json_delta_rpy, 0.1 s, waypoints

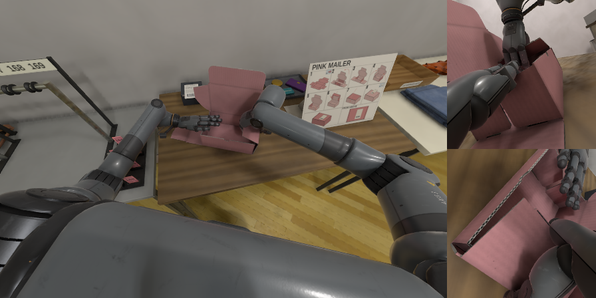R 561 -33 844, 26 -38 -89, 13 92 -36, 35, tips 17 14 123, 25 62 123, 6 70 123, -15 72 121. L 532 190 792, 0 -58 -81, -31 77 -55, 27, tips 54 -104 73, 33 -143 97, 6 -153 101, -22 -147 94. Base. Head 12 58. Camera 112 13 1371, 52 11 -85, 20 -98 0

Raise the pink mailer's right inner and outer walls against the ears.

{"right": {"position": {"x": 3.9, "y": -3.1, "z": -13.9}, "rotation": {"roll": -1.7, "pitch": -2.9, "yaw": -0.2}, "grip": 0.00, "thumb": {"thumb_x": 4.0, "thumb_y": 39.9, "thumb_z": -10.9}, "index": {"index_x": -0.4, "index_y": -9.2, "index_z": -3.1}, "middle": {"middle_x": 0.0, "middle_y": -5.2, "middle_z": -1.4}, "ring": {"ring_x": -0.2, "ring_y": -1.3, "ring_z": -0.1}}, "left": {"position": {"x": 0.0, "y": 0.6, "z": -12.5}, "rotation": {"roll": 0.5, "pitch": 2.1, "yaw": 0.2}, "thumb": {"thumb_x": -0.4, "thumb_y": 0.1, "thumb_z": 1.1}, "index": {"index_x": 0.1, "index_y": -0.4, "index_z": -0.8}, "middle": {"middle_x": 0.0, "middle_y": 0.8, "middle_z": 0.6}, "ring": {"ring_x": 2.1, "ring_y": -0.5, "ring_z": -3.3}}, "base": {"forward": 0.1, "left": 0.0, "turn_left": 0.0}}
